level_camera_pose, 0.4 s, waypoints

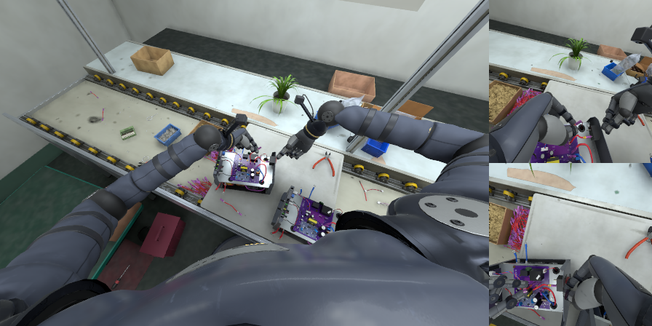R 134 525 338, -71 52 -48, 27 82 50, 0, tips 14 39 124, 18 50 125, 6 44 70, -10 40 62, -21 39 56. L 42 502 355, 67 72 -16, 0 -21 -98, 0, tips 15 -39 125, 16 -54 126, 6 -45 63, -10 -42 56, -22 -42 51. Base. Head -13 60. Camera 730, 0 86 51, 100 0 0
R534631334429552452527582550000t500500500i500500500m500500500r500500500l500500500 L511626339567572484500479402000t500500500i500500500m500500500r500500500l500500500 B500500500 E500500

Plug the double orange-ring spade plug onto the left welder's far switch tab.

R533631334t500504498i500500499m500500499l500501500 L513627339546587485493487401000t501487495i502513495l501501500
